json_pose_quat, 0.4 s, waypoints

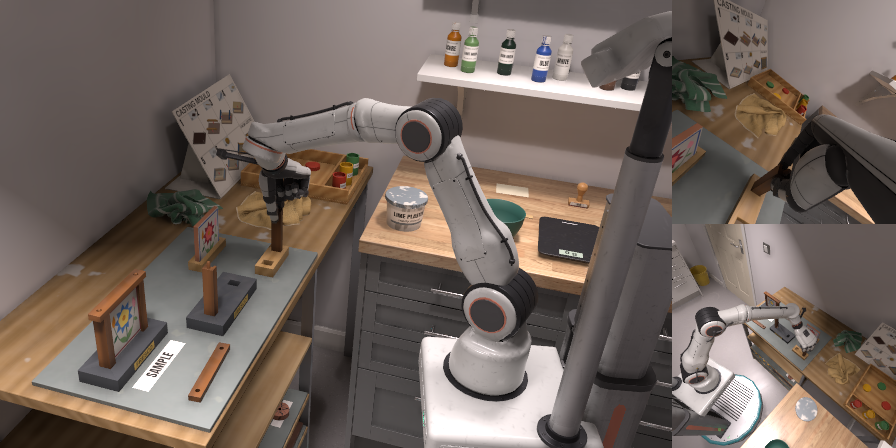R 552 -448 150, -1 -4 -100, -21 -98 4, 2, tips 22 48 176, 23 80 178, 9 62 97, -14 57 86, -29 57 78. Base. Camera 350 1090 981, 3 -87 -48, -100 -6 6
{"arm": {"position": [0.552, -0.448, 0.150], "rotation": [0.020, 0.994, -0.106, -0.003], "gripper": 0.002, "thumb": [0.022, 0.048, 0.176], "index": [0.023, 0.080, 0.178], "middle": [0.009, 0.062, 0.097], "ring": [-0.014, 0.057, 0.086], "little": [-0.029, 0.057, 0.078]}, "base": [0.000, 0.000, 0.000]}

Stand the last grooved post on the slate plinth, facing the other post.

{"arm": {"position": [0.552, -0.448, 0.163], "rotation": [0.020, 0.994, -0.103, -0.004], "gripper": 0.000, "thumb": [0.022, 0.053, 0.175], "index": [0.024, 0.075, 0.177], "middle": [0.009, 0.063, 0.092], "ring": [-0.014, 0.059, 0.082], "little": [-0.030, 0.058, 0.074]}}
